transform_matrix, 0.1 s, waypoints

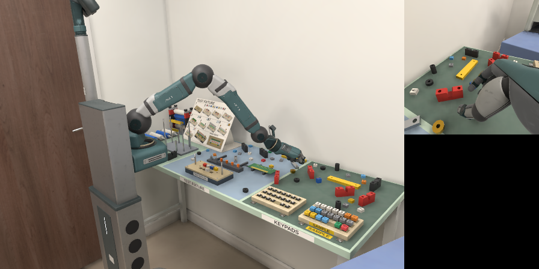R 606 -447 953, 63 9 -77, 13 -99 -1, 20, tips 15 23 124, 16 71 126, 7 44 74. Base. Camera -576 -1165 1518, 62 73 -30, 75 -66 -6
matrix: 0.766 0.129 0.630 0.606 0.095 -0.992 0.087 -0.447 0.636 -0.007 -0.772 0.953; gripper: 0.020; thumb: 0.015 0.023 0.124; index: 0.016 0.071 0.126; middle: 0.007 0.044 0.074
base: 0.000 0.000 0.000

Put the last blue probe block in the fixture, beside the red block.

matrix: 0.765 0.139 0.628 0.610 0.106 -0.990 0.091 -0.517 0.635 -0.003 -0.773 0.953; gripper: 0.019; thumb: 0.015 0.022 0.124
